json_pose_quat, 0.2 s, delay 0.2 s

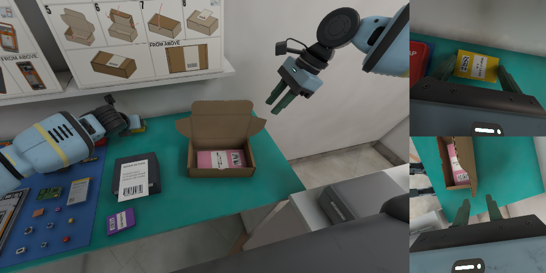R 530 -302 196, 5 38 -92, 99 -12 0, 35. L 726 162 24, 67 -4 -74, -4 -100 1, 88. Base. Head -13 49. Camera 192 -18 504, 64 -15 -75, -22 -97 0
{"right": {"position": [0.530, -0.302, 0.196], "rotation": [0.130, -0.734, -0.650, -0.149], "gripper": 0.035}, "left": {"position": [0.726, 0.162, 0.024], "rotation": [0.014, 0.934, -0.019, 0.358], "gripper": 0.088}, "base": [0.000, 0.000, 0.000], "head": [-0.226, 0.850]}

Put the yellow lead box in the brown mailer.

{"right": {"position": [0.529, -0.302, 0.196]}, "left": {"position": [0.660, 0.138, 0.077], "rotation": [0.022, 0.961, -0.011, 0.275], "gripper": 0.083}}
